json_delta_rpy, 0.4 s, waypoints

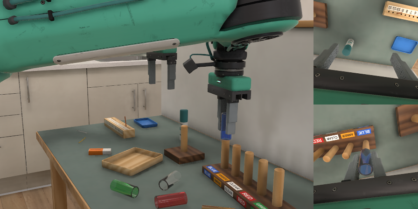R 653 -114 117, 0 0 -100, 15 99 0, 24. L 660 213 177, 0 0 -100, 0 100 0, 110. Camera 147 -734 338, 45 87 -21, 88 -47 0

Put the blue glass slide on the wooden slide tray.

{"right": {"position": {"x": 0.7, "y": 0.4, "z": 18.5}, "rotation": {"roll": 0.0, "pitch": 0.1, "yaw": 0.0}, "grip": 0.00}, "left": {"position": {"x": 0.2, "y": 0.1, "z": -0.2}, "rotation": {"roll": 0.0, "pitch": -0.1, "yaw": 0.0}}}
